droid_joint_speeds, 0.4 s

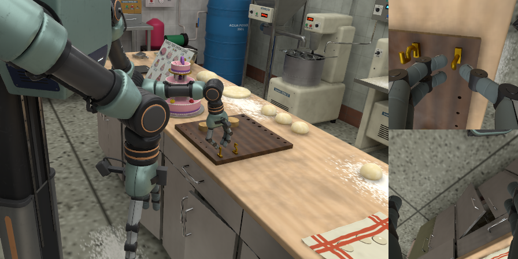R joints -28 119 131 -88 51 137, 359 -360 267, 0 0 -100, 0 100 0, 126, tips 0 -75 146, 12 74 147, -12 74 147. L joints 2 27 96 19 -88 38, 470 408 76, 17 12 -98, -79 -58 -21, 15, tips 0 16 145, 12 -15 146, -12 -16 147. Torso joints 928. Base. Camera 505 -903 727, -10 91 -41, 99 13 6

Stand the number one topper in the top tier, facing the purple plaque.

[0.01, -0.02, 0.00, -0.01, 0.02, 0.00, 0.00, 0.000, 0.000, 0.000, 0.000, 0.000, 0.000, 0.000, 0.000, 0.000, -0.01, -0.03, -0.06, -0.03, 0.06, -0.02, 0.88, 0.000, 0.000, 0.000, 0.000, 0.000, 0.000, 0.000, 0.000, 0.000, 0.000, 0.000, 0.000, 0.000]
